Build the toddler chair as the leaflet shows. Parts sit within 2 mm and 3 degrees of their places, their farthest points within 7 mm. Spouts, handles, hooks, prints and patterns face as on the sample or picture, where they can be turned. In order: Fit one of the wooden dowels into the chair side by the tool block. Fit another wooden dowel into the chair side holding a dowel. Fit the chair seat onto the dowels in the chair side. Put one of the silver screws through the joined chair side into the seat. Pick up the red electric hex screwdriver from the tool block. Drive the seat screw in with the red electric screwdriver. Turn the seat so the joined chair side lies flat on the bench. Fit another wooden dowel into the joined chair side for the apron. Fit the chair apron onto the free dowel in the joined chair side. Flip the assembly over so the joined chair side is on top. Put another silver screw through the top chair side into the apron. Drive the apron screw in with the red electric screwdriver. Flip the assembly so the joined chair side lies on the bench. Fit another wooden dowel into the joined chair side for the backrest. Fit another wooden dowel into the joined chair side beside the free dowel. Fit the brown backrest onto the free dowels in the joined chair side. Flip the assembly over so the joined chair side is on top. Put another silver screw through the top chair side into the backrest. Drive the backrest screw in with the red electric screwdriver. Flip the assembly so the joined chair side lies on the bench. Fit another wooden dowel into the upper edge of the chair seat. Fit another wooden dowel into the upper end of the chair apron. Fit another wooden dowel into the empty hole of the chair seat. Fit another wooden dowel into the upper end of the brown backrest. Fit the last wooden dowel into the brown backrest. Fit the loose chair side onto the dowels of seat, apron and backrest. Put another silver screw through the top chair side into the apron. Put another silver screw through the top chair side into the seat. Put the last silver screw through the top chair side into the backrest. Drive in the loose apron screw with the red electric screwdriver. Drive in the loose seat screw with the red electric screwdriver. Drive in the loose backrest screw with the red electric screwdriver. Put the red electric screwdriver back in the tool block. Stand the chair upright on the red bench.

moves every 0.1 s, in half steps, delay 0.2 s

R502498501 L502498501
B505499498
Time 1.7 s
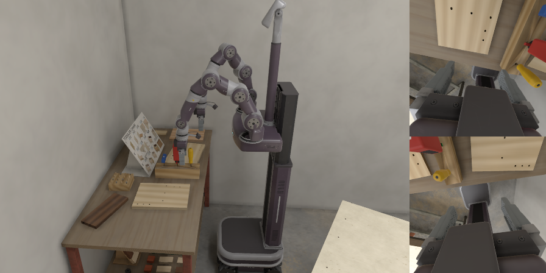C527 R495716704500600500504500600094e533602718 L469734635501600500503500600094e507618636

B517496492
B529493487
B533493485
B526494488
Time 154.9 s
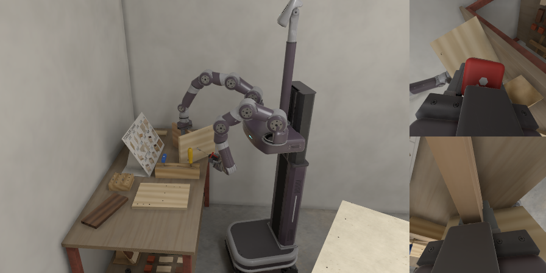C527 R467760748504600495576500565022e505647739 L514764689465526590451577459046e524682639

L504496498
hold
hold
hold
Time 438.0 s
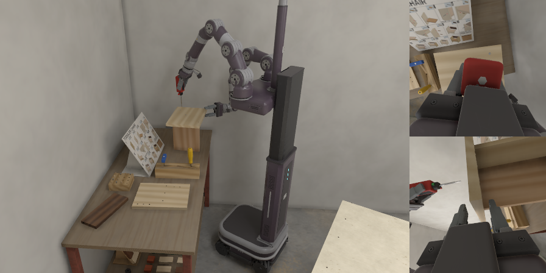C527 R502720776411500455500600500046e556652799 L460671758467592520544497590046e514569714

R535500516 L536494387497482491500
R521500509 L536496387497482491500
R511498502 L536498387497482491500
L535500386497484491500
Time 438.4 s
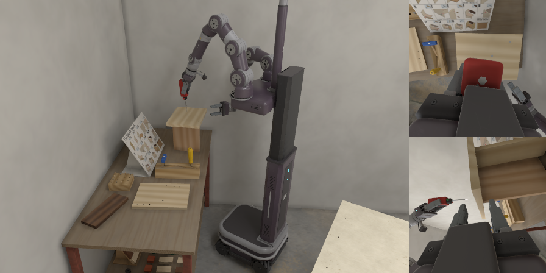C527 R511720781411499455499600500046e565652806 L468670734471595515532495595046e519561702

L535502386497484491500
L536504387497482491500
L539508387497482491500
L538510386497482491500
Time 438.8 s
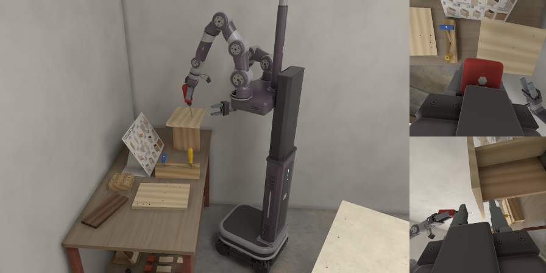C527 R512720781411499455499600500046e566652806 L475671713476596511522494597046e523556690

L538514386497482491500
L539518387497482491500
L539520387497484491500
L538522388496484492500
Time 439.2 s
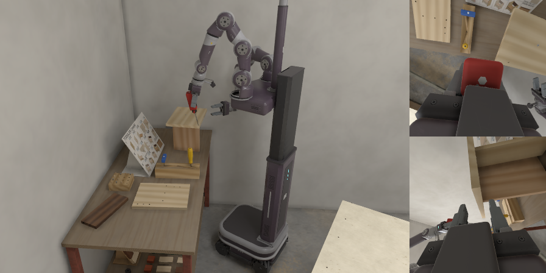C527 R512720781411499455499600500046e566652806 L483673689482598508508494599046e527555681

L539524391494482491500
L539526391495482489500
L539528391497484491500
L539530394497484491500
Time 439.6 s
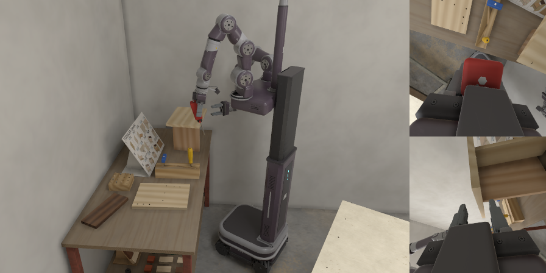C527 R512720781411499455499600500046e566652806 L490678665487599504495495600046e526558671

L539530394497484491500
L538528396497484491500
L534526405496484492500
L529524421496488492500
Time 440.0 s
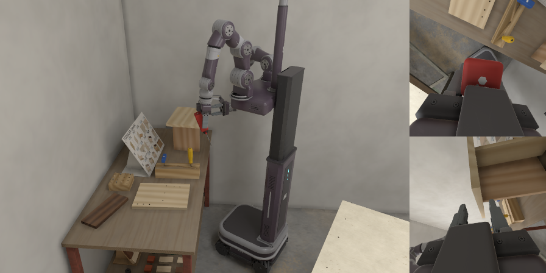C527 R512720781411499455499600500046e566652806 L499686639494600503481496598046e523563657

L520516444496492495500
R502500501 L513506466498494496500
L508500484
hold
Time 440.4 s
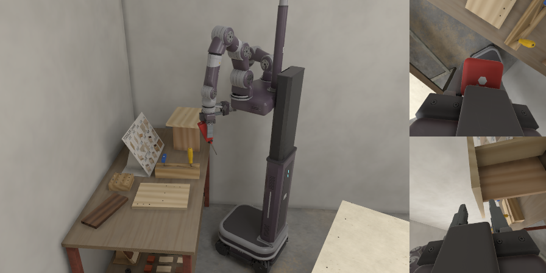C527 R512720781411500455499600500046e566652806 L504691624499600500473499596046e522568644

hold
hold
hold
hold
R502498504 L502498504
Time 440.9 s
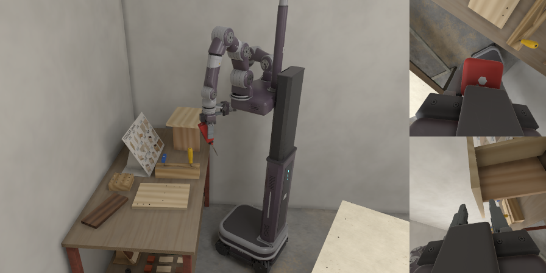C527 R512720781411500455499600500046e565652806 L505691623500600500472500596046e522568643

hold
hold
hold
R503486499
R503472499
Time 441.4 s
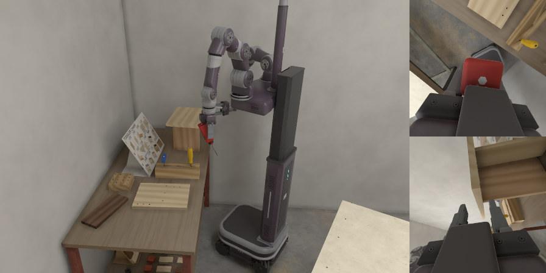C527 R512720782411500455499600500046e566652807 L505691623500600500472500596046e521569643

R502458501
R502450501
R502456501
R503466499
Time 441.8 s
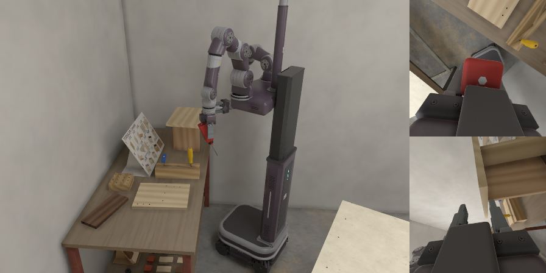C527 R512715781411500455500600500046e565647807 L505691623500600500472500596046e521569643

R502480501
hold
hold
hold
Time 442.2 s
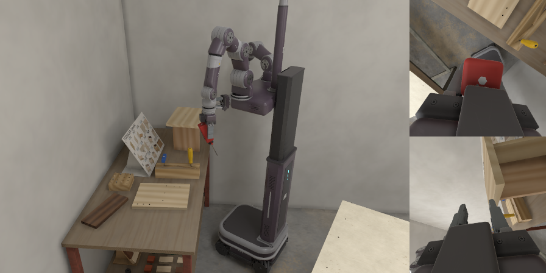C527 R512707781411500455500600500046e565639808 L505691623500600500472500596046e521569643

B499502500
B496507500
B491515500
B487523500
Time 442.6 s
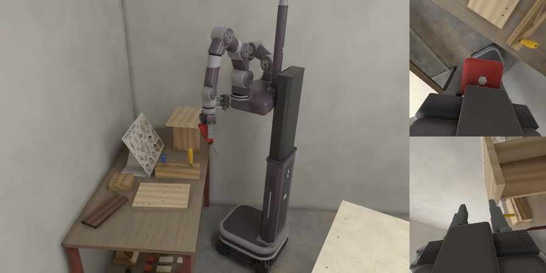C527 R511708781411499455499600500046e564640808 L504691623500600500472500596046e521569643

R502496489 B482530500
B478536500
B475542500
B473548501
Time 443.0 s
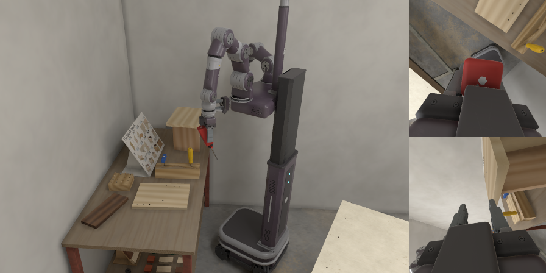C527 R511708769411499455499600500046e564640797 L504691610500600500472500596046e521569632

B470552501
B468555500
B466557500
B465559500
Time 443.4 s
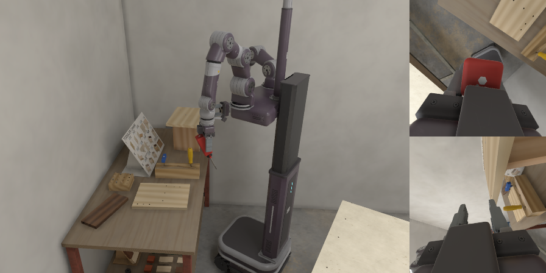C527 R508708743411499455499600500046e562640773 L502691585500600500472500596046e519569608

B465560500
B466559500
B467556501
B469553501
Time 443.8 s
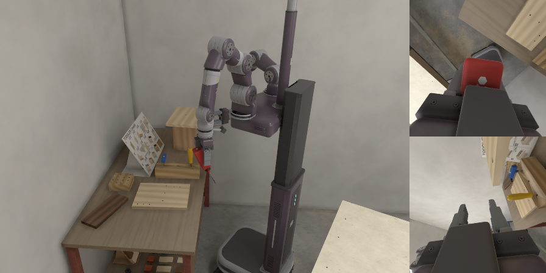C527 R507707717411499455499600500046e559640743 L500691558500600500472500596046e517569578

L502494504499500502500 B471550500
B473546500
B476540500
B480533500
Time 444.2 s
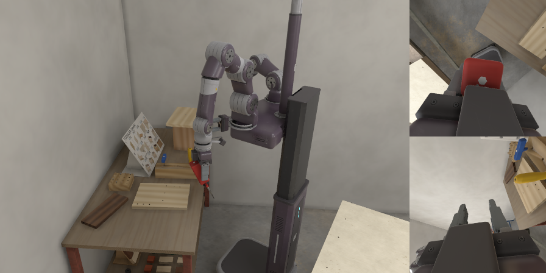C527 R504707686411500455499600500046e557640716 L497691527500600500472500596046e515568551

L503496507 B485527500
B489520500
B493512500
hold
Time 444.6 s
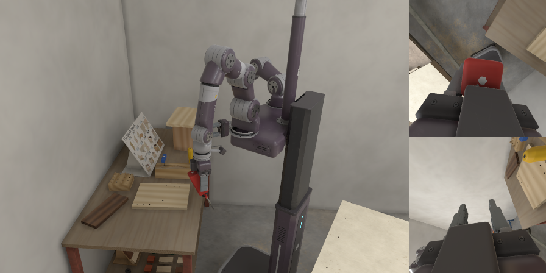C527 R503707670411500455499600500046e556640698 L497691512499600500472500596046e513568533

hold
B500500500
R502502501 L502500501
R501508496e498510499 L501508496e500510500
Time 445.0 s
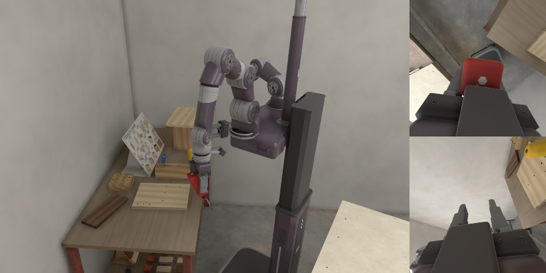C527 R503707668411499455499600500046e556640695 L496691510499600500472500596046e513568530

R501518496e500520500 L501518496e502518501
R501528498e500528500 L501526498e502528504
R503536502e500536500 L502532501e502536501
R503544502e500544500 L503540502e498542499
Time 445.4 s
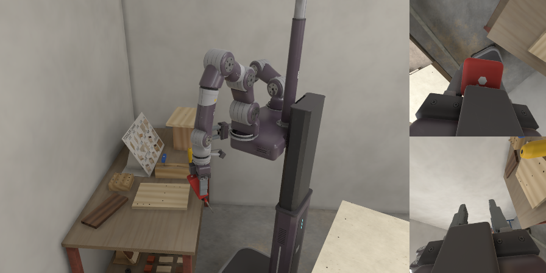C527 R503711667411500454499600500046e556642694 L496694509500600500472500596046e513571529

R503548502e500550500 L503546502e496546495
R502546501e500548500 L502544501e498544499
R502544501e500544500 L503542499e500542500
R503542499e500542500 L503540499e502542501
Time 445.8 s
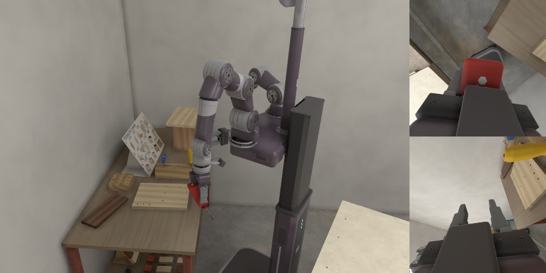C527 R503721668411499454499600500046e556652694 L496705509500600500472500596046e512580528

R503540499e500542500 L503538502e502540504
R502540501e500540500 L502536501e502540504
R502540501e500542500 L502538501e502542501
R502542501e500544500 L502540501e500542500
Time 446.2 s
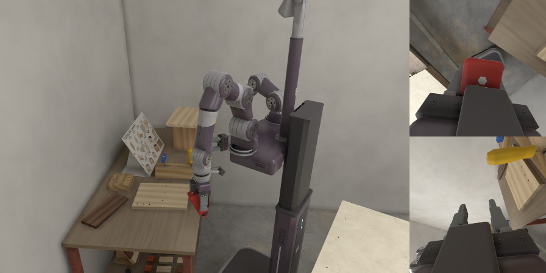C527 R503731667411499454499600500046e556662694 L496714509500600500472500596046e512590528

R503540499e500540500 L503536499e502540501
R503538499e500540500 L503536499e502538501
R502536501e500538500 L503534499e502538501
R502538501e500540500 L502536501e502538501
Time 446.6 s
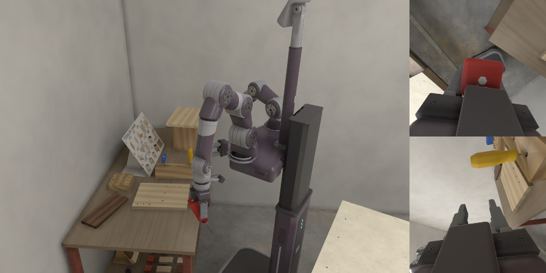C527 R503740667411500454499600500046e556671694 L496724509500600500472500596046e512599528

R502540501e500540500 L502536501e502540501
R502540501e500540500 L502536501e502540501
R503540499e500540500 L502538501e502540501
R503540499e500540500 L503538499e502540501
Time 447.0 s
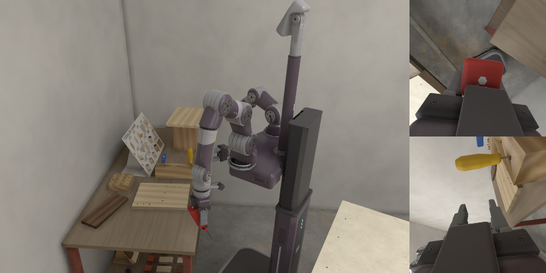C527 R503749668411500454499600500046e556680694 L496733509500600500472500596046e512608528

R502540501e500542500 L503538499e502540501
R502538501e500540500 L502536501e502538501
R503538499e500538500 L502536501e501538503
R502534501e500534500 L502532501e504536505
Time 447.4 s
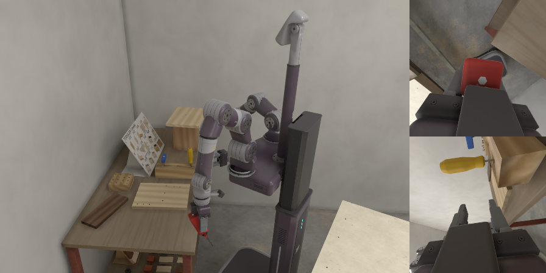C527 R503757667411499454499600500046e556689694 L496741509500600500472500596046e512618528

R502526501e500526500 L503524499e508530510
R503516499e500518500 L503512499e507518507
hold
L502498501
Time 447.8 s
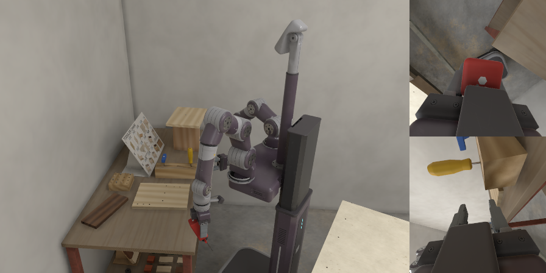C527 R503765667411500455499600500046e556697694 L496749509500600500472500596046e513626529

R502500501
hold
hold
R501498513506502502500
R500496529515504503500
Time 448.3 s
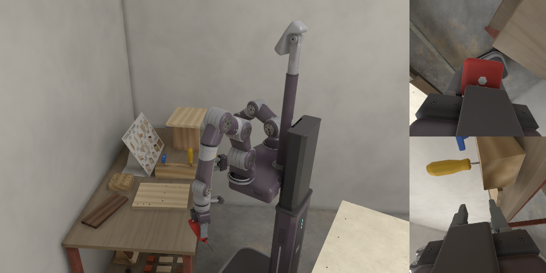C527 R503765667411500454499600500046e556698694 L496749509500600500472500596046e513626529

R497494551527508503500
R495492573537514505500
R493488594548516508500
R491484607557518509500
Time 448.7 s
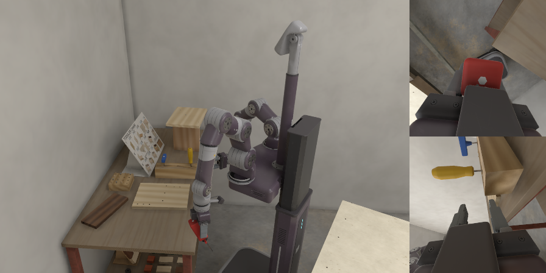C527 R502765674409503458498599512046e558695696 L496749509500600500472500596046e513626529

R491482614559520508500
R491482614559520508500
R491482614559520508500
R491482614559520508500
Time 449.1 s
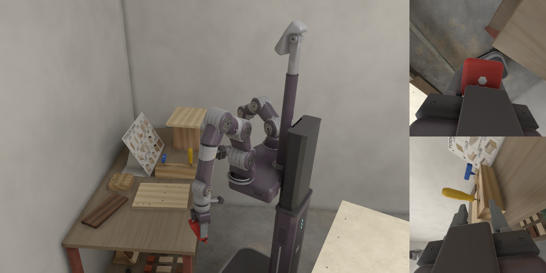C527 R500762696404511473496586550046e563689700 L496749509500600500472500596046e513626529

R491480614559520508500
R491478614558522510500
R493478615558522510500
R494478611558520507500
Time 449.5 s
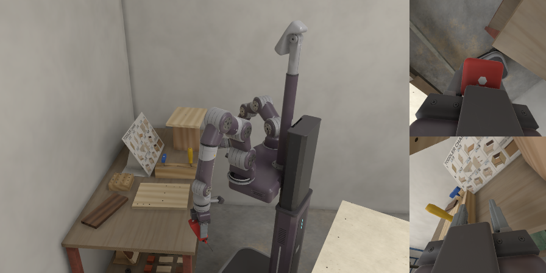C527 R498758721401512493501555583046e567687703 L496749509500600500472500596046e513626529

R495480598552518508500
R496484582543516507500
R497488558530512505500
R498492535519508503500
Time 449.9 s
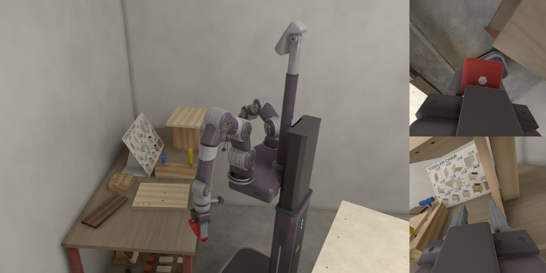C527 R496754745401505510511516598046e569693706 L496749509500600500472500596046e513626529

R500496514509506501500
hold
R501498498
hold
